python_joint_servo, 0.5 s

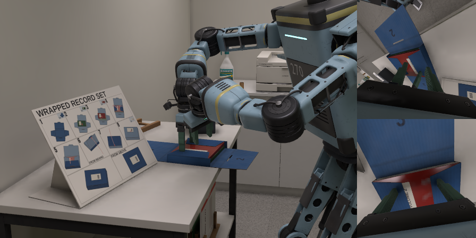R joints 103 35 -114 99 82 -65 -83, 458 -181 40, 0 0 -100, -52 -86 0, 101. L joints 74 21 -68 93 81 -76 -5, 438 -25 110, -14 -50 -85, 90 29 -32, 45. Torso joints 477. Base. Camera 797 1501 564, -17 -95 -24, -98 18 -1
right.servo_j([1.789, 0.618, -1.987, 1.730, 1.428, -1.131, -1.442])
right.gripper.move(0.101)
left.servo_j([1.292, 0.359, -1.193, 1.627, 1.409, -1.320, -0.079])
left.gripper.move(0.045)
torso.move(0.477)
base.move(0.000, 0.000, 0.000)

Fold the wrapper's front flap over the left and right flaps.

right.servo_j([1.787, 0.615, -1.992, 1.725, 1.429, -1.137, -1.443])
left.servo_j([1.341, 0.408, -1.411, 2.045, 1.031, -1.404, -0.147])
left.gripper.move(0.065)
